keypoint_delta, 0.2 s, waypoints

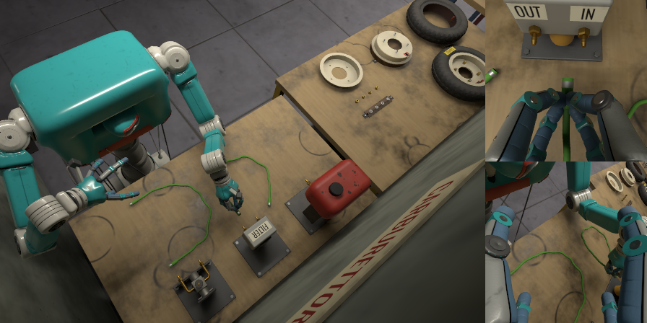R -286 856 327, 48 56 67, 78 8 -62, 126, tips 0 -73 123, 72 0 123, 0 72 123, -72 0 123. L 73 1066 309, 39 79 -47, -19 -44 -88, 7, tips 0 7 121, 7 0 121, 0 -13 124, -13 0 124. Base. Camera 1164, 9 90 42, 100 -9 0

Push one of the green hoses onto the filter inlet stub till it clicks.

R500500500 L503501482502502506499496495t500497499i497500498m500512494r512500494
